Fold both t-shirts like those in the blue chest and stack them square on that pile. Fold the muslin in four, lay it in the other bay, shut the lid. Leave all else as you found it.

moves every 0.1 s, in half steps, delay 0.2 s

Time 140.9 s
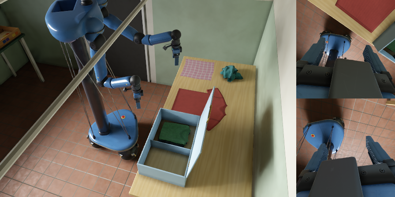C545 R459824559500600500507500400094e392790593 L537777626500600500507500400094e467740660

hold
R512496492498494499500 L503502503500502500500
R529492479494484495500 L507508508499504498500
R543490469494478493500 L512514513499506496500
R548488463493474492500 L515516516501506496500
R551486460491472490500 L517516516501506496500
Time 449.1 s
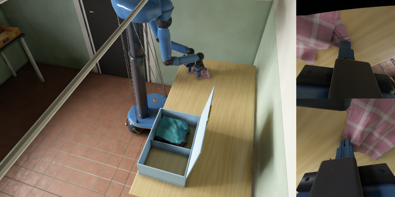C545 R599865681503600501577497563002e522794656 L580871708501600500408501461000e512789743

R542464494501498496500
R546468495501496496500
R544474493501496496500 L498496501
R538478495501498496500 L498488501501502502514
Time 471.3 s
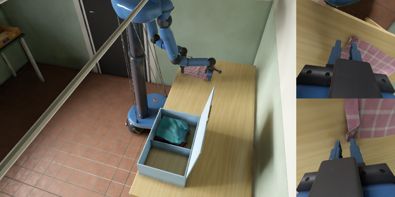C545 R622864666506599515535483592023e539792655 L561857696500600500511500599029e499793745

R500482500 L503490503500472500500
R500484500498500501503 L503490503500472500503
R499484498 L504490505500472500500
R498484499498500501500 L504490507500470500500
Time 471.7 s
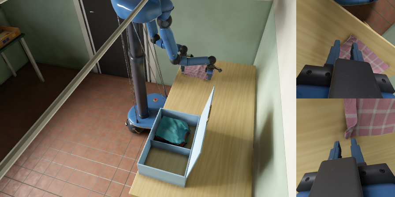C545 R622860666506599515535484592026e539792655 L562855696500600500492500600029e499793745

R500484500 L504492507500468500500
R500486500499500502500 L504492507500468500500
R501488502499500502503 L505492509500468500500
R503488503498500501504 L507494510500468500503
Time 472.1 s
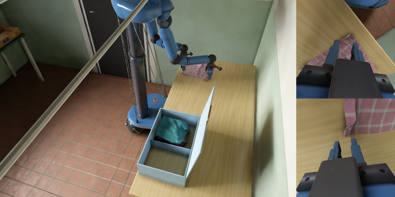C545 R622857666506599513535485592027e539792655 L563852697500600500469500595032e499793745

R504490505496500501500 L508494512500468500500
R505490509 L508494512500466500504
R506490513498500501500 L508496512500466500500
R506490515498498501503 L508496512500466500500
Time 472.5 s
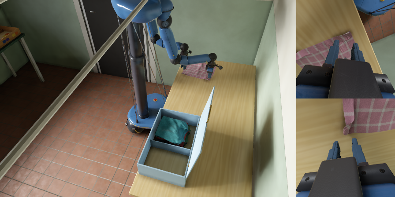C545 R622854667505599512536488593031e540792656 L564851699500600500447500585035e499793746

R509490516496498501500 L508496514500464500500
R509490516 L508496514500466500500
R506494513 L504498507500480500500
hold
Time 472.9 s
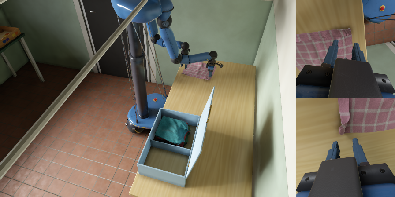C545 R624852670504599509535490593034e542791657 L566850702500600500426500567036e499793746

hold
hold
R505496509498500501500 L502500506502484499503
R510494520496500501503 L506498513500468500504
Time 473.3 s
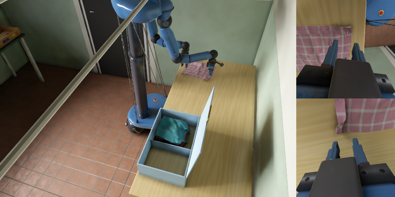C545 R625852671504600509535490593034e543791657 L567850703500600500420500560036e499793747

R513492523 L506498515500462500500
R514494525499500502504 L506500515500462500505
R513494523496498501500 L506500513500464500500
R511496522 L503500512500464500500
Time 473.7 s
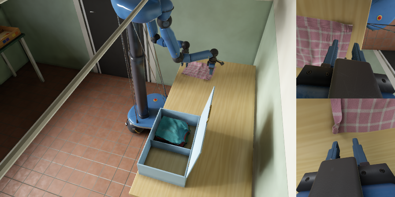C545 R627850675503600507535492593036e547790659 L568850706500600500408500540041e499793747

R509496522498500501500 L503498512500462500500
R508498521499500502503 L504498513500462500500
R509498518498500501500 L506500513500464500500
R509500518 L506500513500464500503
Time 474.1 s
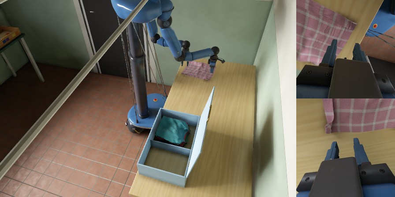C545 R629850680502600505534494594041e551788661 L569850708500600500401500512041e499793748

R508500521498498501500 L506500513500464500500
R508498521498498501503 L503500512500464500504
R508498519 L503500512500464500500
R508500519 L504498513500466500500
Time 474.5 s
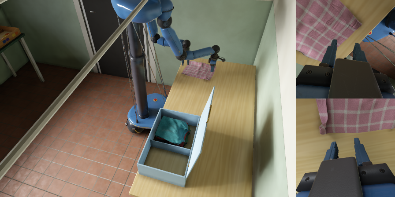C545 R632850685502600504534496594044e553787664 L570850711500600500401500484045e499793749

R509500518500498500500 L506498513500466500500
R509500518498498501500 L505500511502466499500
R508500519 L505500511502466499503
R508498519498500501503 L504500513500466500500
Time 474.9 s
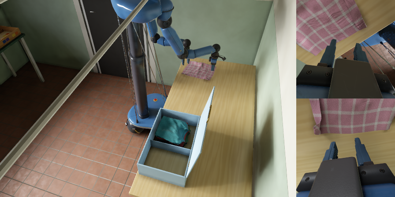C545 R633850688502600503533496594044e556786665 L571850714500600500408500462045e499793749

R507498517 L504500513500468500500
R507500517500500500504 L503500512500470500500
R507500517500498500500 L505498511500470500500
R507498517 L505498511500470500500
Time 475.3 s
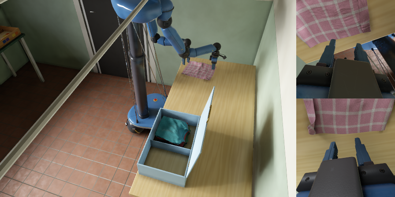C545 R635850693501600502533498594048e559783668 L572850717500600500423500437048e500793750

R506500515498500501500 L503500512500470500500
R506500515 L503500512500470500503
R507498517500500500503 L503500512500472500500
R506498515500498500500 L505500509500474500500
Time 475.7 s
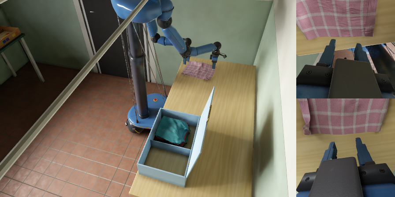C545 R637850696501600501532499595048e562782670 L573850719500600500439500420048e500793750

R506500515 L503500510500474500500
R506500515 L503498510500476500500
R504500513498500501500 L503498510500476500500
R503498512 L504500507500478500500
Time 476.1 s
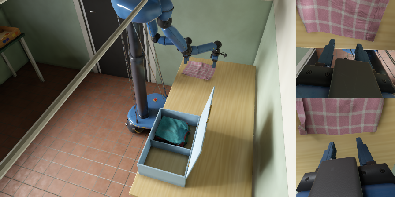C545 R638850699501600501531499595051e564780671 L574850721500600500455500411051e500793750

R502498508 L502500506500488500500
L501500502
hold
hold
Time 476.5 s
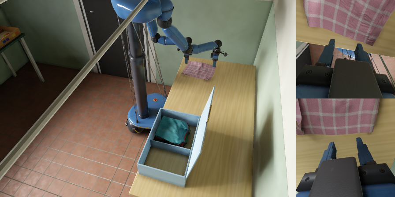C545 R639850702500600500531500595051e565779673 L575850723500600500469500405051e500793751

R491516484500504500500 L499516498500504500500
R485532469500508500500 L499536496500508500500
R481544464500512500500 L499548496500512500500
R482548468500512500500 L501552496500514500500
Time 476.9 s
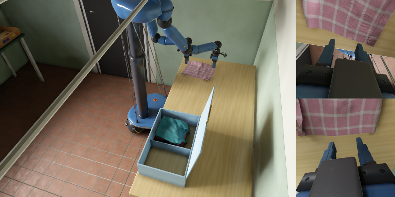C545 R638852699500600500533500594051e565779672 L575852723500600500467500406051e500793751

R487552477500512500500 L501554496499512498500
R492554486500512500500 L499552498499510498500
R496552495 L498546501500506500500
R500546500 L500540500
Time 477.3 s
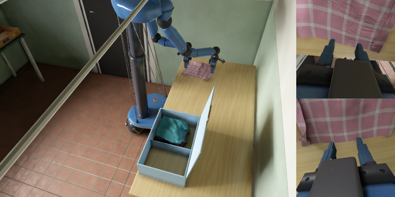C545 R635863693500600500542500591051e562782669 L575864722500600500458500409051e501793750

R502526501 L502524499
R500508500 L500506500
hold
hold
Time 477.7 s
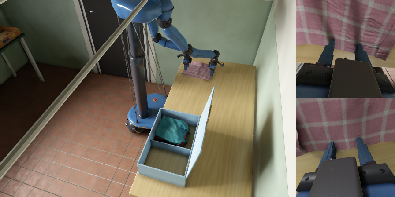C545 R635871693500600500544500590051e565779670 L575871722500600500456500410051e503792749

R500502500500500500493 L498504501500500500494
hold
L498504501500500500494
R500502500500500500504
hold
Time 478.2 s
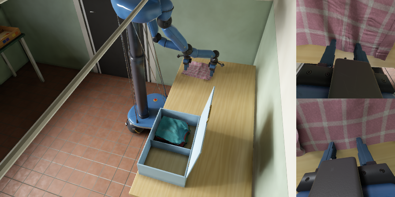C545 R635871693500600500544500590051e565779670 L575871722500600500456500410045e503792749

R500502500
R500502500500500500494 L499504502501500502493
hold
hold
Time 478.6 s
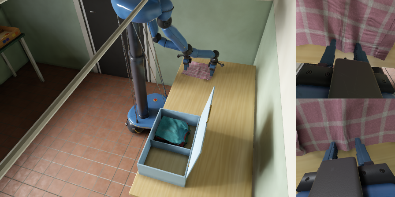C545 R635871693500600500544500590045e565779670 L575871722500600500456500410045e503792749

L498504501500500500504
hold
hold
R500502500501500502493 L498504501500500500493
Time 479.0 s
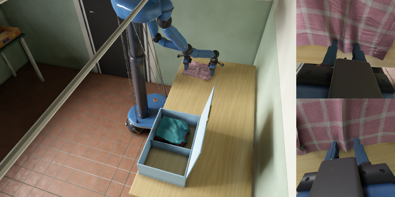C545 R635871693500600500544500590038e565779670 L575871722500600500456500410038e503792749

hold
R500502500500500500500
L498504501501500502504
hold
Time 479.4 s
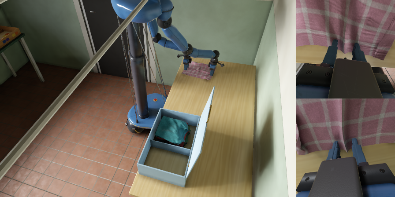C545 R635871693500600500544500590031e566779670 L575871722500600500456500410035e503792749

hold
R500502500500500500494 L499504502500500500494
hold
hold
hold
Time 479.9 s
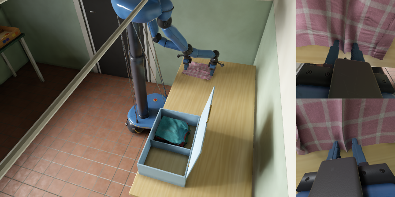C545 R635871693500600500544500590031e565779670 L575871722500600500456500410032e503792749

hold
hold
R498502501500500500493 L498504501500500500493
hold
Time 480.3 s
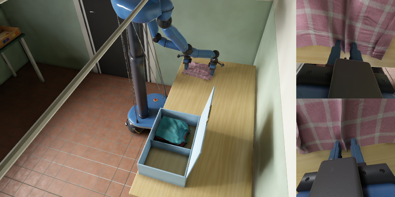C545 R635871693500600500544500590026e565779670 L575871722500600500456500410025e503792749

hold
R500502500
R500502500500500500493 L498504501501500502493
hold
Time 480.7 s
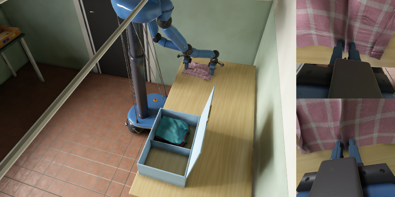C545 R634871693500600500544500590019e565780670 L575871722500600500456500410019e503792749

hold
hold
R500502500501500502496 L498504501500500500496
hold
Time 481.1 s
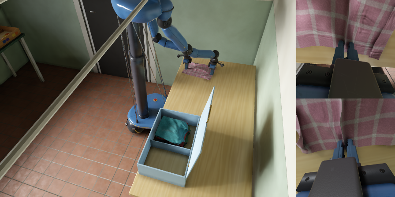C545 R634871693500600500544500590012e565780670 L575871722500600500456500410012e503792749

R500502500500500500500
hold
R500502500500500500495 L499504502500500500495
hold
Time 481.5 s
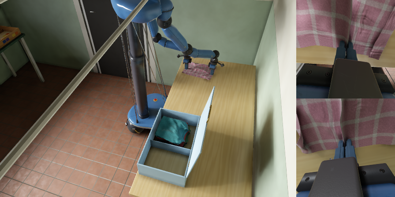C545 R634871693500600500544500590006e565779670 L575871722500600500456500410007e503792749

hold
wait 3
R499486498 L496486501
R499470498500498500500 L496470499500498500500
R499462498 L497458497500498500500
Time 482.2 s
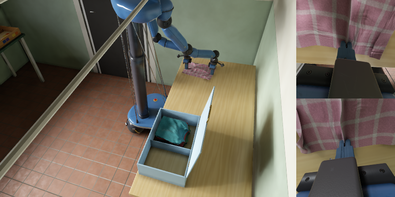C545 R634871693500600500544500590002e565779670 L575871722500600500456500410002e503792749

R499458498 L494454495
R499454496 L494452493500498500500
R498454494500498500500 L493452492
R498452492 L492450488501498502500
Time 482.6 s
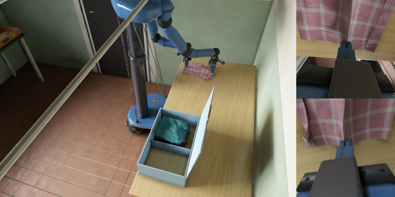C545 R635863693500600500543500590002e562782669 L574863721500600500457500410002e500793750

R497450490500498500500 L493446483501496502500
R496450487500496500500 L492446479
R495450483 L489448476500498500500
R492452479499498502500 L488452474500498500500
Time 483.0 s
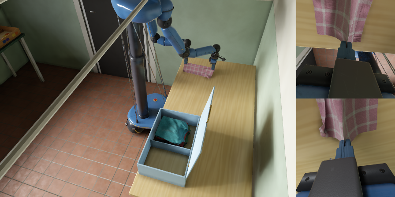C545 R634852691501600500542500591002e558784667 L573851719500600500459500409002e499793750

R491454478 L487456470500498500500
R493460477500496500500 L487462469500496500500
R493464475500494500500 L486468467500494500500
R490468474500494500500 L485472465500494500500
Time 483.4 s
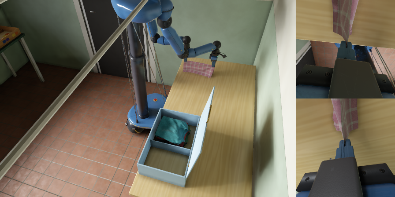C545 R632840686500600500540500592002e555786665 L570839712500600500461500408002e500793748

R490470472500496500500 L485474465
R490474472500496500500 L485478465501496502500
R490480474500496500500 L487482469501496502500
R493488483 L492490481
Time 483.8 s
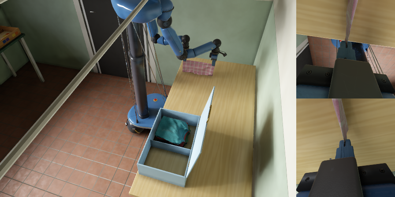C545 R631834681500600500536500593002e553787663 L567834705501600500463501407002e500792746

L496498495
hold
hold
hold
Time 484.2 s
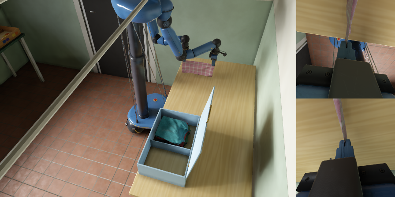C545 R629831677500600500535500594002e552788661 L565831701500600501465501406002e501792745

hold
hold
hold
hold
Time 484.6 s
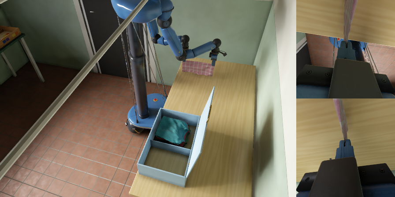C545 R629831677500600500535500594002e552787661 L565831701500600500465500406002e501792745

hold
hold
hold
hold
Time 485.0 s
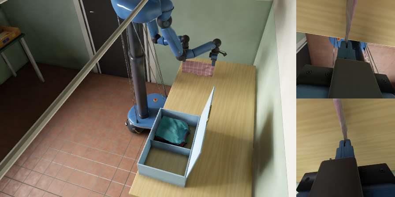C545 R629831677500600500535500594002e552787661 L565832701500600501465500406002e501792745

hold
hold
hold
hold
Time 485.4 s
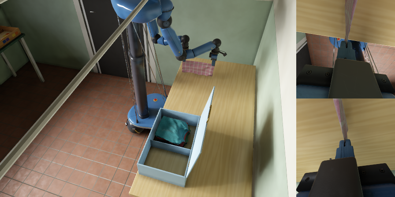C545 R629831677500600500535500594002e552787661 L565832701500600501465500406002e501792745

hold
hold
hold
hold
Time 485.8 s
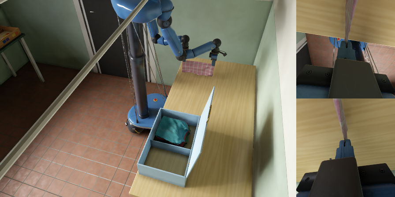C545 R629831677500600500535500594002e552787661 L565832701500600501465500406002e501792745

R498500499 L498500499
R491504492 L491504497
R484508488500502500500 L484510496500502500500
R487512498 L490516507
R498516513 L500520521
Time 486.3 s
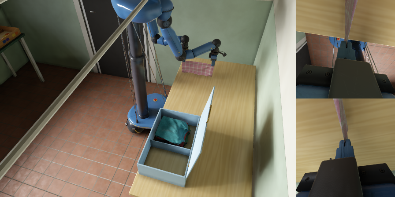C545 R628832676500600500535500594002e551788661 L564832701500600501465500406002e501792745

R506522527 L507522529
R510526533 L510526533
R512528532 L509528531
R510530528 L508528527
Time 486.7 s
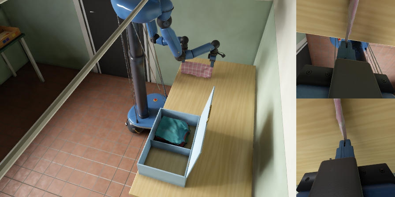C545 R628837681500600500536500593002e551788662 L564838706500600500464500407002e498793748

R510530526 L507530525
R508532527 L508534527
R510532526 L508534527
R510534528 L510534528
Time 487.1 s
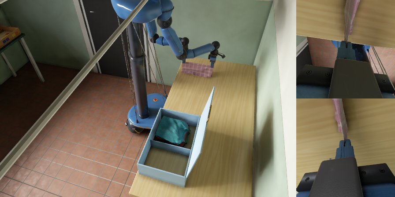C545 R630843686500600500536500593002e553787664 L566844711500600500464500407002e497793749

R510534528 L510532528
R510534528 L510532528
R510532528 L510532528
R510530528 L510530526
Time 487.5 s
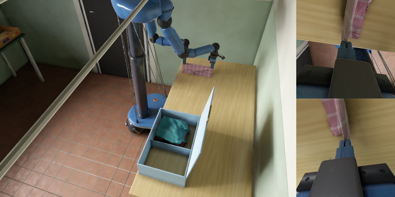C545 R632851692500600500536500593002e556785667 L569851717500600500464500407002e496793751

R510530526 L508530527
R510530526 L508530527
R510528526 L510528526
R510526526 L509526524
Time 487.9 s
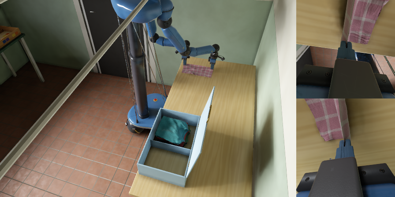C545 R634858698500600500536500593002e561782670 L571859723500600500464500407002e496794752

R511524524 L509524522
R511524522 L508524521
R508522521 L508522521
R508518519 L506520519
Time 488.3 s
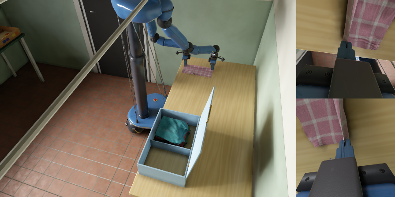C545 R636864704500600500536500593002e567777675 L573864729500600500464500407002e498793752

R505510511 L503512512
hold
hold
L498500499
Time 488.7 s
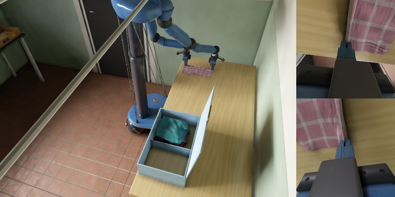C545 R638868707500600500536500593002e573771679 L574868732500600500464500407002e499793753

R500500500 L498500501
R502500506504502499500 L500500506504502499500
R503500512508502498500 L504500513508502498500
R504500513507502496500 L505500517508502498500
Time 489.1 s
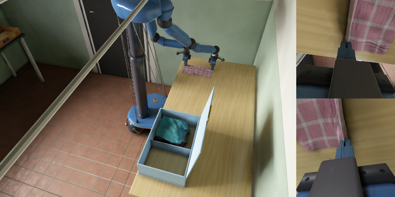C545 R638868707500600501536499593002e573771679 L574868732500600501464501407002e499793753

R504498513507500496510 L505500515507500496510
R503498512508500498506 L504498513507500496506
R505498509506500498510 L503498510506500498510
R505498509504500499500 L503498510506500498500
